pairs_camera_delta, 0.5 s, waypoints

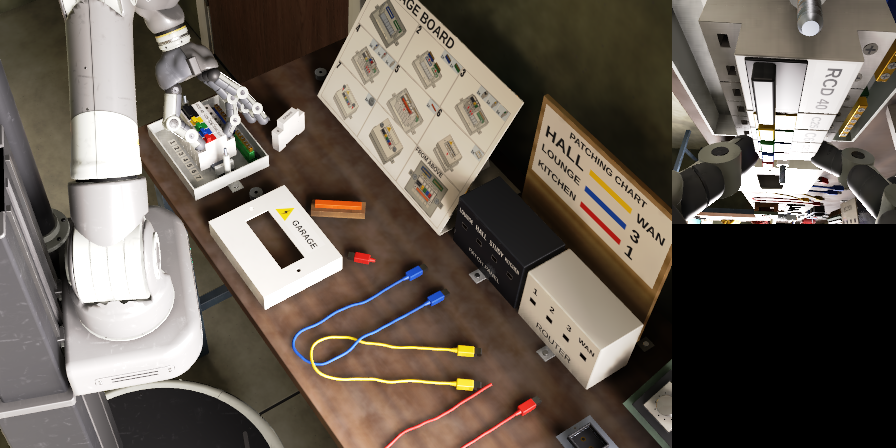R -233 -169 1965, 34 89 30, 84 -43 34, 37, tips 0 -31 174, 30 95 176, 0 30 177, -30 95 176. Camera 1521, 0 -62 -79

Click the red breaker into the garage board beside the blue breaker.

position x=+0 y=-2 z=-1 rotation rx=+0.5 ry=+0.2 rz=-0.4 grip=-14 thumb thumb_x=+0 thumb_y=+12 thumb_z=-3 index index_x=+0 index_y=-1 index_z=+1 middle middle_x=+0 middle_y=-20 middle_z=-5 ring ring_x=+0 ring_y=-1 ring_z=+1
